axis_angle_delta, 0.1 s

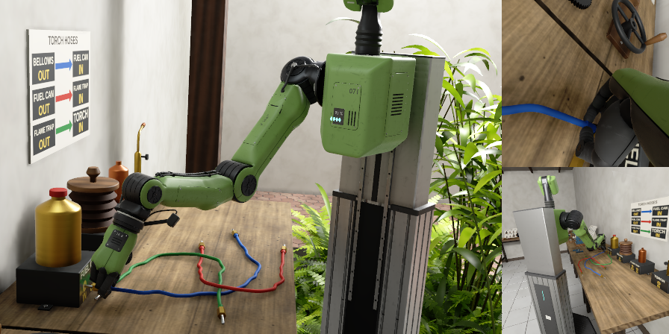R 672 -197 24, -4 -37 -93, 87 44 -21, 0, tips 16 36 106, 18 57 108, 7 45 63, -10 43 55. Base. Camera 1416 780 558, -75 -62 -21, -65 76 6

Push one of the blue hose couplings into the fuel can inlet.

position: 0.3 -0.3 0.1; rotation: -0.12 -0.99 0.06 9.0; thumb: 0.3 1.5 -0.8; index: 0.3 -1.3 -0.8; middle: 0.0 0.0 0.0; ring: 0.0 -0.1 0.1
base: 0.0 0.0 0.0
